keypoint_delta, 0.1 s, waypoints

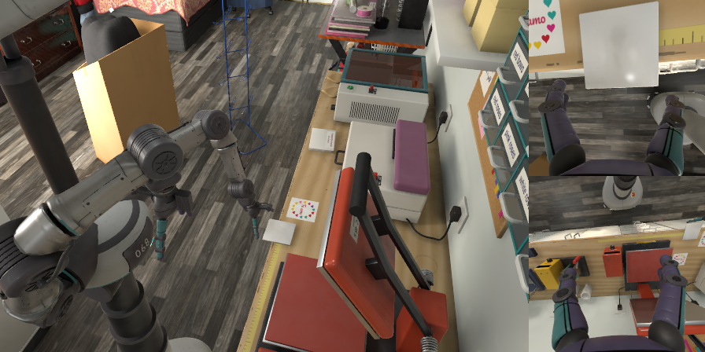R -152 513 432, 0 100 0, 26 0 97, 83, tips 0 -50 96, 8 49 97, -8 49 97. L 3 987 868, 42 91 -1, -39 17 -91, 83, tips 0 57 92, 8 -55 93, -8 -55 93. Camera 1817, 0 67 75, 100 0 0

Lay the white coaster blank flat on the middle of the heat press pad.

R500500500 L480508497518502521538466499t500490505i500510504m500510504
